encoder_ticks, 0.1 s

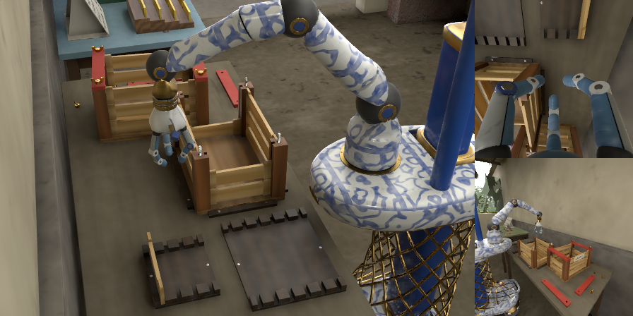R joints 1 36 -12 83 10 63 12, 577 -74 1019, -1 4 -100, 89 -46 -3, 36, tips 0 -26 147, 23 13 146, -23 13 146. Torso joints 580. Base. Camera 747 1199 1953, -21 -78 -59, -97 26 0
2063,2459,1917,2990,2159,2768,2188,36,0,-26,147,23,13,146,-23,13,146,580,0,0,2048

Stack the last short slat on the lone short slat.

2019,2511,1948,2933,2148,2763,2182,36,0,-26,147,23,13,147,-22,13,147,580,0,0,2048
